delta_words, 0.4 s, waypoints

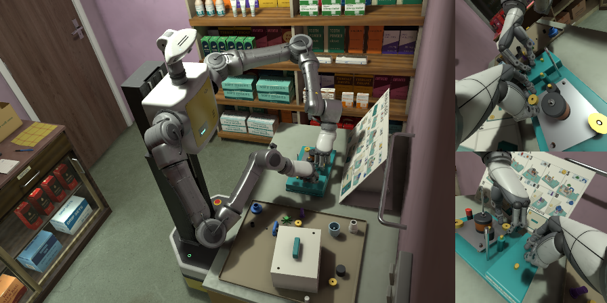R 127 1107 1058, 15 95 26, 98 -12 -15, 4, tips 17 41 134, 26 61 136, 6 60 134, -11 43 71. L 201 1116 1143, 0 100 -1, 40 1 92, 27, tips 15 -29 134, 26 -72 136, 6 -72 136, -11 -43 71. Base. Camera 1168, -12 65 75, 98 18 0

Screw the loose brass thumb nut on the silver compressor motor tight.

R left 3 down 17 tipleft 2 close 1t500499501i500500500m500497502r500500499 L right 1 down 2 away 1 ccw 11 close 3t500497500i500501500m500504500r500500500 B500500500
